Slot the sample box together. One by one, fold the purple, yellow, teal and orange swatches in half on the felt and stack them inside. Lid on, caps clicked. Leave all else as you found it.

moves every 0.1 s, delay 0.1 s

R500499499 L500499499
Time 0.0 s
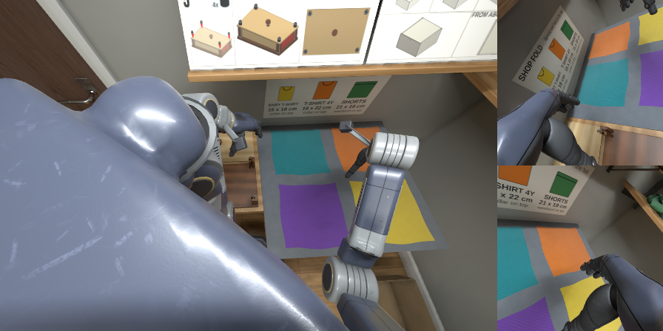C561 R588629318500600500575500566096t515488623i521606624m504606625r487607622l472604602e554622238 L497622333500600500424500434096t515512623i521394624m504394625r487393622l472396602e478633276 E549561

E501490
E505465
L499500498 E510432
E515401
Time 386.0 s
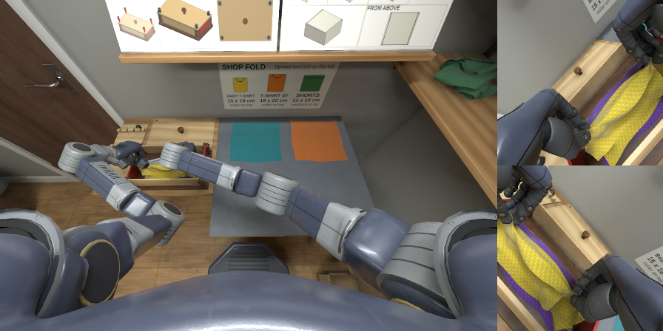C560 R436662343500600501471499596000t517538623i520554626m503547626r487547622l472549609e517608288 L392660344502600504474504404000t517465623i521453625m505456624r487454622l472451609e442627275 E500560

R502507513510500503500 L502507512510500498500
R503507513510500503500 L502507512510500498500
R503507513509500503500 L502508511509500498500
R503507512509500503500 L501510508508500498500e501499503
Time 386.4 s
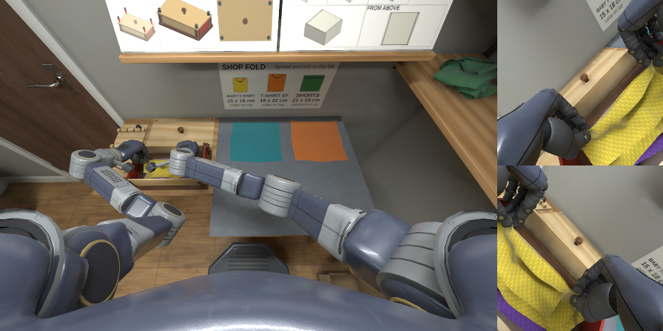C560 R436665350496599515471484595000t517538623i520554626m503547626r487547622l472549609e520610287 L393664351505598518474519405000t517465623i521453625m505456624r487454622l472451609e442627274 E500560

R502508511509500503500 L501511505507500498500
R502511507507500502500 L501512500505500499500
R502513502505500501500 L501513495503500499500
R502512500503500501500 L501511494503500500500
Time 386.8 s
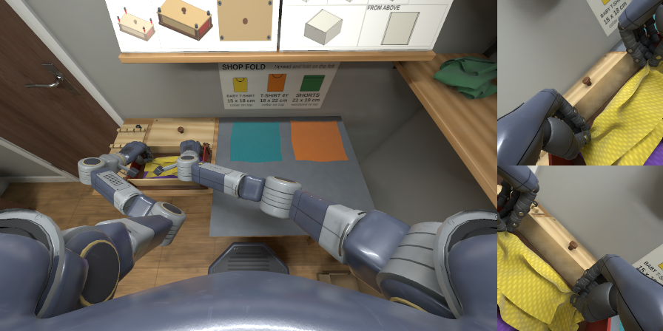C560 R437669355492596527472472592000t517539623i520554626m503547626r487547622l472549609e520611287 L393669353508596527475529408000t517465623i521453625m505456624r487454622l472451609e442627274 E500560

R501509499502500501500 L501508495502500500500
R501504499 L501504497
hold
hold
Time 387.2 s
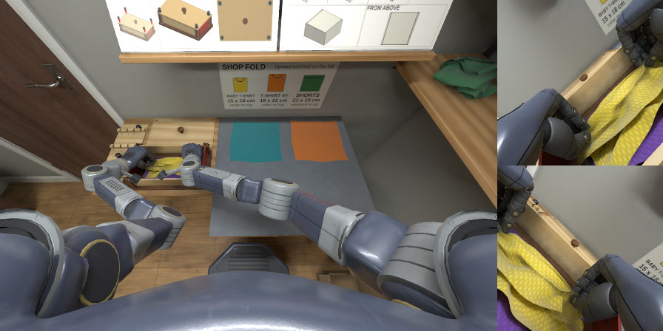C560 R437673356491595530472469591000t517539623i520554626m503547626r487547622l472549609e519611286 L393673352509595530475531408000t517465623i521453625m505456624r487454622l472451609e443628273 E500560

hold
hold
R501500498498500499500 L501500500498500501500
R501501497495500498500 L501500500495500502500
R500501497492500498500 L502501500492500502500
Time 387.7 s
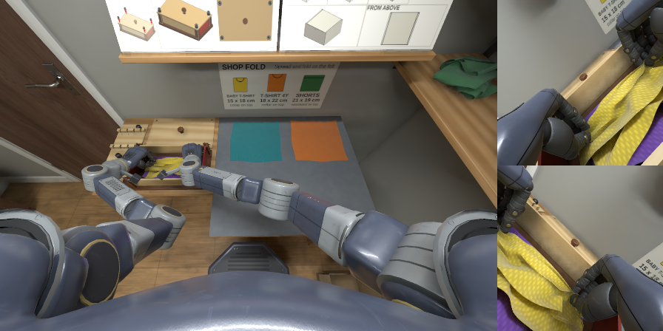C560 R437674356492595529472470591000t517539623i520554626m503547626r487547622l472549609e518610286 L393673352508595529475530408000t517465623i521453625m505456624r487454622l472451609e442628273 E500560

R500502496490500497500 L502502500490500502500
R500502495489500497500 L502502501489500503500
R500502495490500497500 L502502501489500503500
R500502496492500497500 L502502500491500503500
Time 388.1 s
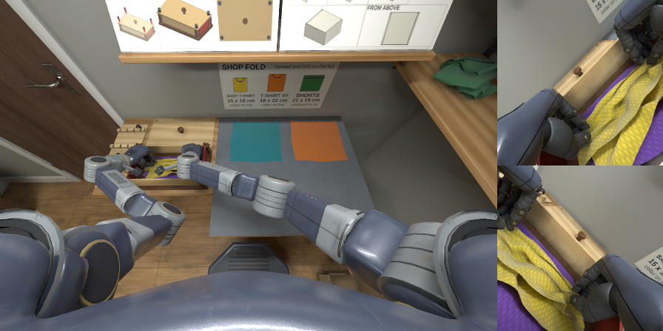C560 R436675354496599515471485595000t517539623i520554626m503547626r487547622l472549609e515608287 L393675352505599515474516405000t517465623i521453625m505456624r487454622l472451609e442627275 E500560

R500501496494500498500t502530485i499478490 L501502499494500502500t502470486
R501501496496500499500t501524490i500484493m502494496r500503500l500502500 L501501498497500501500t501476491i498513494m500502498r500497500l500498500
R502501496t499510497i500494497m501503498r500507500l499506500 L501501496t499488497i500498499m499494500r500493500l500495500
R502501495t497497501i499504499m500512500r500512500l499514501 L501501496t498499501i499492500m499489501r500491500l500490500
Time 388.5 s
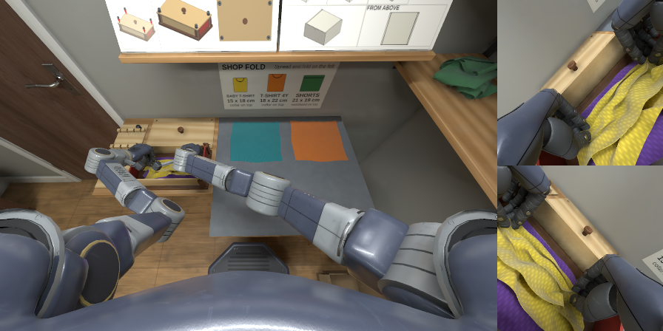C560 R436675352499600505471495596000t518539623i522554626m503547626r487547622l472550609e511604287 L393675352502600505474506404000t517465623i522452625m505456624r487453622l472450609e441626277 E500560

R502500495t496498501i498502499m501509500r500508500l500507500 L501500496t497499501i498493500m499489501l500493500
R502500496t496490501i499507499m501513500r500509500l501507499 L501500496t497506502i498490500m500485502r500492500l500492500
R502500497i499505500m501505500r500504500l501503499 L501500497t498506501i500493500m500490501r500494500l500495500
R502500497t498486501i500507500m500506500r500507500l500507500 L500500497t499510501i500492500r500493500l500494500
